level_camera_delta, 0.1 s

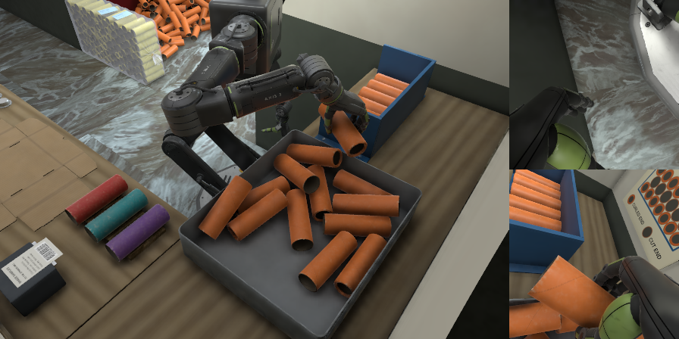R 221 664 811, 0 100 4, 94 -1 33, 48, tips 15 14 124, 21 76 125, 4 77 125, -13 77 122, -28 76 109. L 76 1330 1544, -63 72 30, -74 -67 7, 96, tips 15 12 123, 21 -106 124, 4 -106 125, -13 -107 122, -28 -104 102. Base. Camera 1685, -1 71 70, 100 1 0

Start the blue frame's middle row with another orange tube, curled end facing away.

R525500560497484504485t499516498i500493499m500496499r500498500l500499500 L500500501500500500500t500500500 B500500500
